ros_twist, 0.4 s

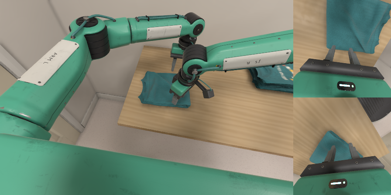R 468 -74 80, 3 4 -100, -80 60 0, 44. L 643 -69 81, -12 6 -99, -2 100 6, 44. Base. Camera 127 10 557, 56 9 -82, 15 -99 0

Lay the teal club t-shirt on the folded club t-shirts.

right_twist: {linear: {x: 0.012, y: -0.056, z: -0.009}, angular: {x: 0.12, y: -0.02, z: -0.69}}
right_gripper: {position: 0.044}
left_twist: {linear: {x: -0.002, y: -0.054, z: -0.009}, angular: {x: 0.06, y: 0.04, z: 0.02}}
left_gripper: {position: 0.044}
cmd_vel: {linear: {x: 0.000, y: 0.000}, angular: {z: 0.000}}
